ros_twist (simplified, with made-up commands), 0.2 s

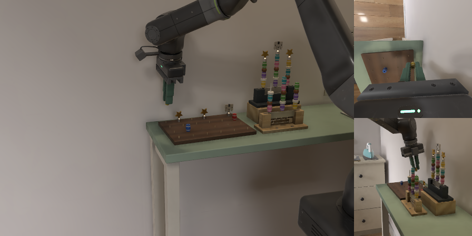R 551 368 929, 20 3 -98, 97 15 20, 12. Camera -578 574 1262, 93 -19 -33, -21 -98 -1

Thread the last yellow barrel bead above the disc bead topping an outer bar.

twist: {linear: {x: -0.060, y: -0.173, z: 0.113}, angular: {x: -0.04, y: 0.15, z: 0.93}}
gripper: {position: 0.009}
